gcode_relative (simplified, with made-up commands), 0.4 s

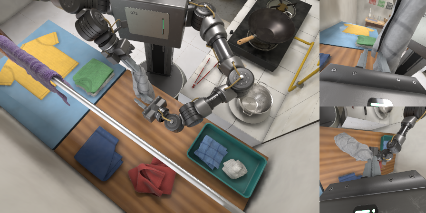R 463 40 1136, 7 57 -82, 10 81 57, 2. L 501 46 949, -47 -87 -17, -88 48 0, 28. Base. Camera 841 224 1751, -37 -9 -93, -22 98 -1

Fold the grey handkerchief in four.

T1 G91 G1 X0.0 Y0.0 Z0.0 A0.0 B0.0 C0.0 S0.0
T2 G91 G1 X-3.0 Y-5.6 Z-1.0
